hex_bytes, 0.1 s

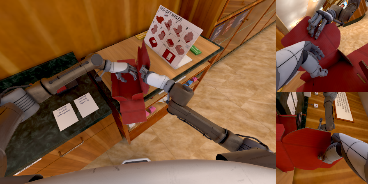R 40 505 470, -29 29 91, -89 -43 -14, 0, tips 17 43 134, 25 53 134, 4 60 136, -11 66 131. L -50 591 489, 37 93 6, -92 37 -12, 46, tips 13 -19 134, 25 -81 135, 6 -82 136, -12 -82 131. Base. Head -6 56. Camera 712, 0 83 56, 100 0 0

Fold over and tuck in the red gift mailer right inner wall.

800800800800800800FF58008008008008008008008008008008008009078147DA8027F67C9914800800800800800800800800800800800800800800800800800
